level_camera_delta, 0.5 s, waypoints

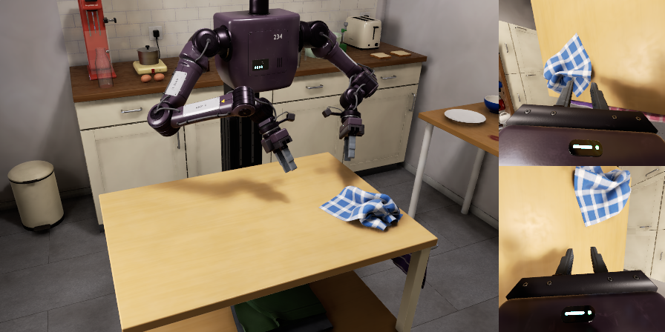R 131 661 1240, 46 80 -39, 38 -57 -73, 33. L 341 661 1321, -8 76 -65, -7 64 76, 33. Base. Camera 1597, 0 47 88, 100 0 0

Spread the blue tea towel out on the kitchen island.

R567525459543481523500 L558526437552543500500 B500500500
